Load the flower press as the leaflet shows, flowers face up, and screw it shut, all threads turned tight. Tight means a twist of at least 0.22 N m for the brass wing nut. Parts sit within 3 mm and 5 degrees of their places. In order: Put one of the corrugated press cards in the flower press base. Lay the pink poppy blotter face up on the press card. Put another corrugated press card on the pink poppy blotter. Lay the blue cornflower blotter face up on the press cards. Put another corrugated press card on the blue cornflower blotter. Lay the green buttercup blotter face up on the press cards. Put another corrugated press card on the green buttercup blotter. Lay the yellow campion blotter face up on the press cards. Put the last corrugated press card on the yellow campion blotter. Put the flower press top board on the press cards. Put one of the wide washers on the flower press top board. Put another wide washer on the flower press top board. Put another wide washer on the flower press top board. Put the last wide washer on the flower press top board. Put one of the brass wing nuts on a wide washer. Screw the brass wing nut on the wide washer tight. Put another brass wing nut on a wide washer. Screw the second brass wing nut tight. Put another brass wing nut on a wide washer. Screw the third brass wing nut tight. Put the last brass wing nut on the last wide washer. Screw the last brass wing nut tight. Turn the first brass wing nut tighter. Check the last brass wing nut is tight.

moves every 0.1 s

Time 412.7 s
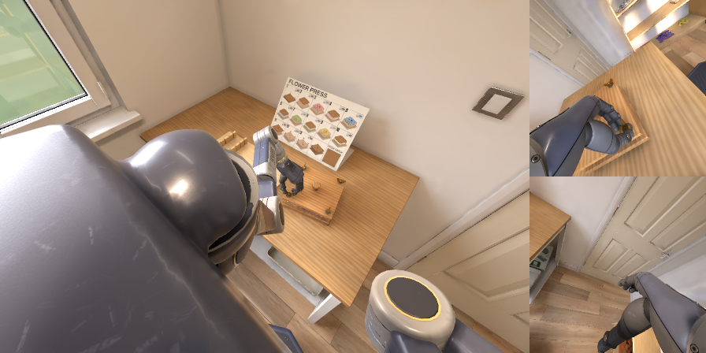C550 R611612229500600500585500552096t515488623i521606624m504606625r487607622l472604602e542587262 L520674381501600500411500545012t531467624i521437626m506443623r490460558l479460553e495621321 E558550

L499500496500470501500t489498500i502503499m500497501r500500503l500500502
L498499496500458501500t489501501i502501500m500495502r500500504l500501506
L498499496500454501500t492502500m500495501r500500507l500500504
L499500498500452501500t491501500i501500500r499499504l500500503
L499500499500452500500t491500499r499499503l500500502
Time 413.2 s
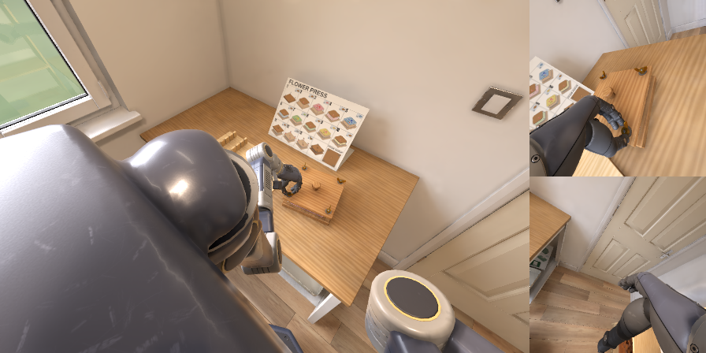C550 R611612229500600500585500552096t515488623i521606624m504606625r487607622l472604602e542587263 L520674380500600499406499465016t517469625i523438626m507438625r490459565l478460558e493630302 E558550

L498496500501466500500t495500500r500500502
L498491500501485500500t499499500
L499487499
L499483499
L500482499t501500500
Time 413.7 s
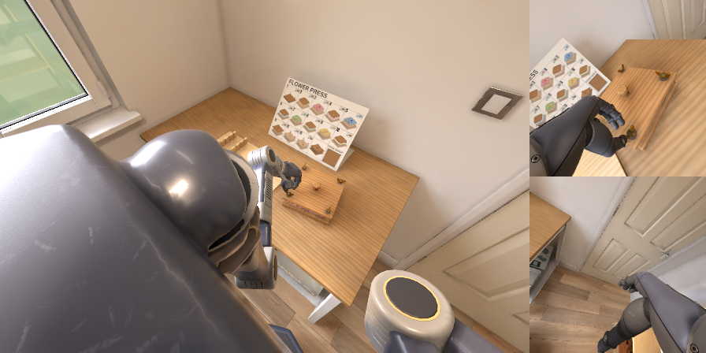C550 R611612229500600500585500552096t515488623i521606624m504606625r487607622l472604602e542587263 L520668381500600500416500445016t515468624i524438626m507438625r490460566l478460559e490632294 E558550

L500485499
L500490498
hold
L499499499
hold
